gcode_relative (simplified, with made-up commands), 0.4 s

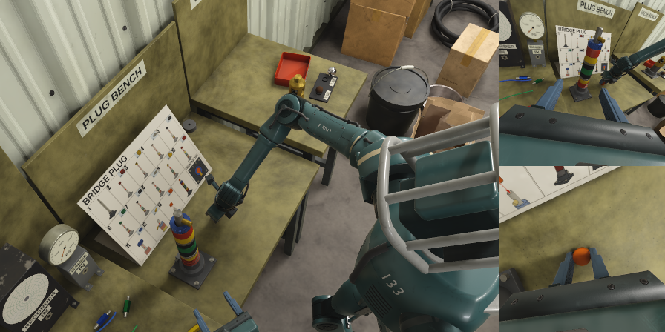R 477 -388 17, 25 -22 -94, -64 -77 1, 30. L 463 7 277, 48 -82 -31, -86 -50 0, 68. Base. Camera 374 340 1299, 0 -58 -81, -100 2 -1

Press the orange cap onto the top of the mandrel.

T1 G91 G1 X-0.1 Y0.5 Z20.1 A0.0 B0.0 C0.0 S24.3
